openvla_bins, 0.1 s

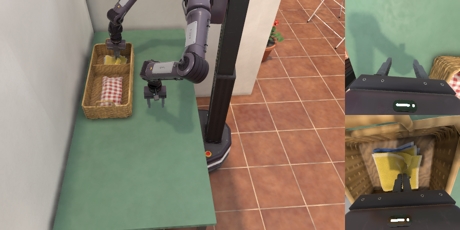R -356 -372 1728, -11 65 76, 99 2 13, 3. L -86 -53 1420, 0 64 77, -100 4 -3, 60. Base. Camera 1149, 0 -64 -76

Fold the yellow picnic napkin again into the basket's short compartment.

132 130 131 128 131 126 100 128 128 128 128 128 128 139 128 128 128
